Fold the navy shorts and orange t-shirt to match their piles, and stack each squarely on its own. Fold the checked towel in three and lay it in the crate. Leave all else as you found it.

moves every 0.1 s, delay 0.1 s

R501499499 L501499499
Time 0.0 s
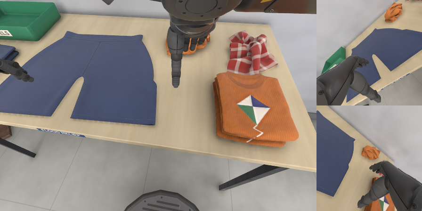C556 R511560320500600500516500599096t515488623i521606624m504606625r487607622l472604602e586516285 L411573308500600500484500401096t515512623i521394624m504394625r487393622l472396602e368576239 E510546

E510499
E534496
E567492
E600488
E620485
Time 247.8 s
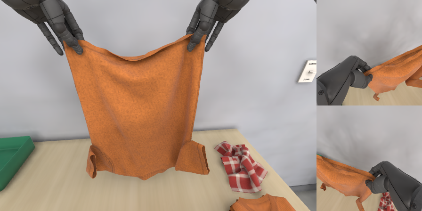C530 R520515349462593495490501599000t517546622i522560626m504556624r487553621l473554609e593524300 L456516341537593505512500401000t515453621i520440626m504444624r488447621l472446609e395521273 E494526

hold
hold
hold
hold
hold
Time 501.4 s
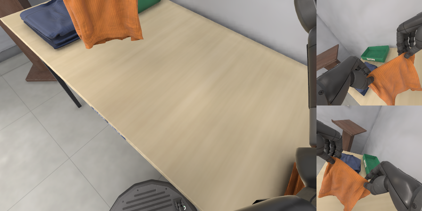C559 R485527369471595510462479590001t517536625i523553627m501550627r488547622l472549609e572526317 L450527360521595523511521403001t516461624i516444626m502447626r487453622l473451609e399528274 E486549

hold
hold
hold
R501499499 L502499499
hold
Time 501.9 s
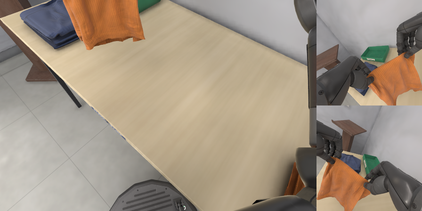C559 R485527369471595510462479590001t517536625i523553627m501550627r488547622l472549609e572526317 L450527360521595523511521403001t516461624i516444626m502447626r487453622l473451609e399528274 E486549

hold
L500498498
hold
hold
E502498
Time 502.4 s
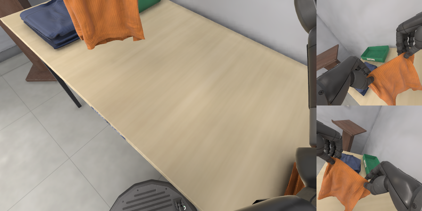C559 R485527369471595510462479590001t517536625i523553627m501550627r488547622l472549609e573526317 L451527360521595523511521403001t516461624i516444626m502447626r487453622l473451609e399528274 E486549

L500499499 E515483
E535458
E553436
E555434
E540453
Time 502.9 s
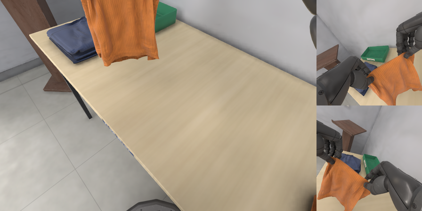C552 R500529369472595513472479594001t517536625i523553627m501550627r488547622l472549609e582528308 L465529363523595521500521402001t516461624i516444626m502447626r487453622l473451609e404530283 E492541

hold
hold
hold
hold
hold
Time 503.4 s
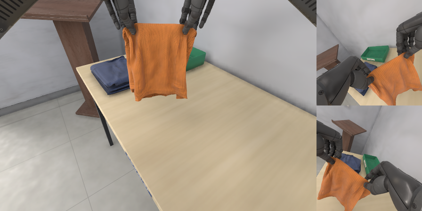C543 R519532366474595517485479597001t517536625i523553627m501550627r488547622l472549609e591531294 L483533365526595517487521403001t516461624i516444626m502447626r487453622l473451609e413533294 E500532

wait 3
B497499495
B491498486
B484497475
R502497495500500500500 B478497465
B472496456
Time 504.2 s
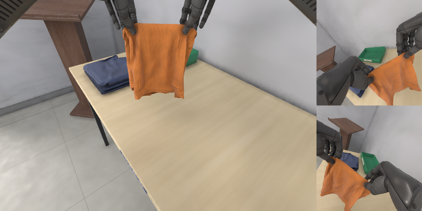C543 R519533365474595517485479597001t517536625i523553627m501550627r488547622l472549609e590531296 L483533365526595517487521403001t516461624i516444626m502447626r487453622l473451609e411533293 E500532

B466495447
B461494440
B457494432
B454494426
B452494423
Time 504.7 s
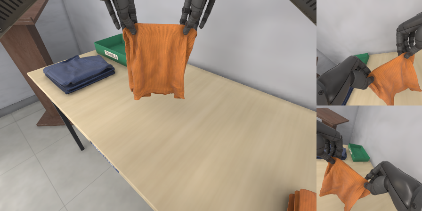C543 R519532365474595516485479597001t517536625i523553627m501550627r488547622l472549609e588531298 L483532365526595517487521403001t516461624i516444626m502447626r487453622l473451609e409533293 E500532

B448494419
B447494417
L499498497500500500500 B447493417
B449493419
B449494421
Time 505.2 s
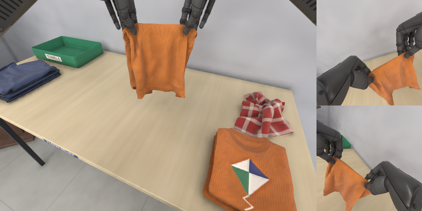C543 R519532366474595516485479597001t516536625i523553626m501550627r488547622l472549609e588531300 L483532365525595517487521403001t517461624i516444626m502448626r487453622l473451609e409533294 E500532

B451494423
B454494428
B459494435
B463495442
B469496450
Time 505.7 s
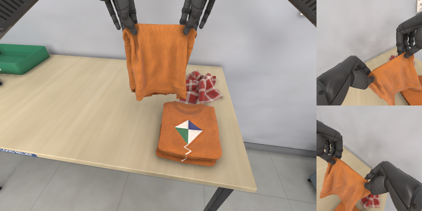C542 R519532366474595516485479597001t515536625i523553626m501551627r488547622l472549609e588532299 L483532365525595517487521403000t517461624i516444626m502448626r488453622l473451609e410533294 E500532

B475496459
B480496468
L499499500 B486497479
B493499489
hold
